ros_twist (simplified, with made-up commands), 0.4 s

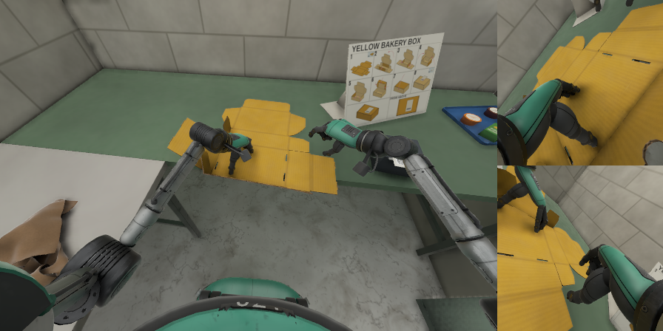R 566 -193 75, 41 26 -87, 60 64 47, 41, tips 15 6 125, 15 82 126, 6 44 74, -10 40 66, -21 39 60. L 527 63 15, 3 -1 -100, -86 50 -3, 96, tips 15 13 123, 21 -104 125, 4 -105 125, -13 -107 121, -28 -104 102. Base. Head 4 46. Camera 125 6 504, 61 5 -79, 7 -100 -1

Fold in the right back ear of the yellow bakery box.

right_twist: {linear: {x: 0.048, y: -0.002, z: 0.007}, angular: {x: 0.08, y: -0.16, z: 0.00}}
right_gripper: {position: 0.035}
right_thumb: {thumb_x: 0.000, thumb_y: 0.007, thumb_z: 0.000}
right_index: {index_x: 0.000, index_y: -0.006, index_z: 0.000}
right_middle: {middle_x: 0.002, middle_y: 0.000, middle_z: 0.000}
right_ring: {ring_x: 0.000, ring_y: -0.001, ring_z: -0.003}
right_little: {little_x: -0.002, little_y: 0.000, little_z: -0.003}
left_twist: {linear: {x: -0.013, y: -0.001, z: -0.005}, angular: {x: -0.02, y: 0.00, z: 0.14}}
left_gripper: {position: 0.096}
left_thumb: {thumb_x: 0.000, thumb_y: 0.000, thumb_z: 0.000}
left_index: {index_x: 0.000, index_y: 0.000, index_z: 0.000}
left_middle: {middle_x: 0.002, middle_y: -0.002, middle_z: 0.001}
left_ring: {ring_x: 0.000, ring_y: 0.000, ring_z: 0.000}
left_little: {little_x: 0.000, little_y: 0.000, little_z: 0.000}
cmd_vel: {linear: {x: 0.000, y: 0.000}, angular: {z: 0.000}}
head: {pan: 0.00, tilt: 0.00}
